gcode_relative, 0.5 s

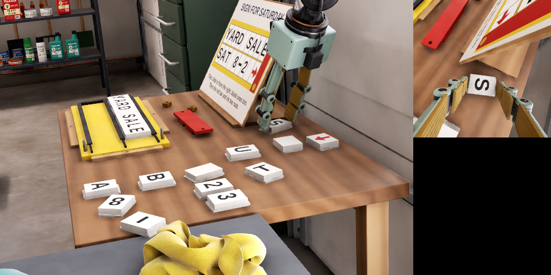R 1075 19 37, -14 42 -90, 95 32 0, 69. Camera 587 -1341 456, 21 93 -30, 96 -25 -9

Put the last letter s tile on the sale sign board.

G91 G1 X-0.6 Y1.3 Z-2.7 A0.0 B0.0 C0.0 S50.7
